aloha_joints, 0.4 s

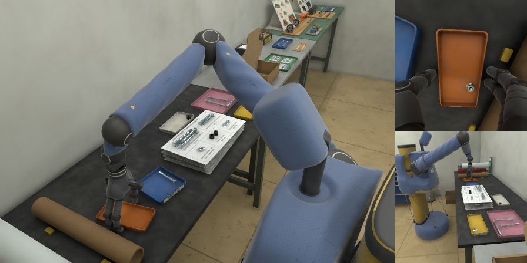R joints 119 11 -108 112 -67 21 80, 620 107 29, 1 0 -100, -36 93 0, 111, tips 0 -68 177, 15 66 178, -15 66 178. Torso joints 456. Base. Camera -96 529 881, 55 -63 -55, -76 -65 -2
[2.078, 0.185, -1.893, 1.963, -1.173, 0.365, 1.402, 0.73, 0.000, -0.068, 0.177, 0.015, 0.066, 0.178, -0.015, 0.066, 0.178, 0.456, 0.000, 0.000, 0.000]

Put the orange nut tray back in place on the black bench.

[2.124, 0.202, -1.875, 1.961, -1.188, 0.420, 1.380, 0.73, 0.000, -0.068, 0.177, 0.015, 0.067, 0.178, -0.015, 0.066, 0.178, 0.455, 0.000, 0.000, 0.000]
